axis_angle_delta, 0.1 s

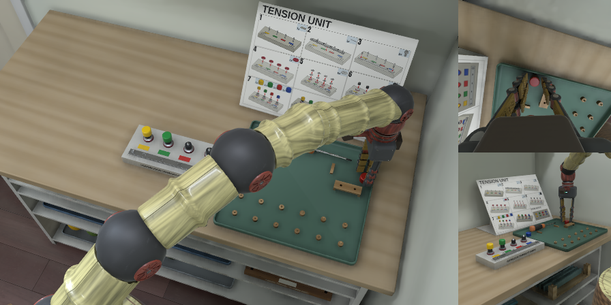R 784 -251 38, 0 0 -100, -82 -58 0, 32. Camera 35 -401 1153, 44 35 -83, 60 -80 -3

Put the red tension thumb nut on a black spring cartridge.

position: -0.1 0.0 -0.6; rotation: -0.69 0.16 -0.70 0.1
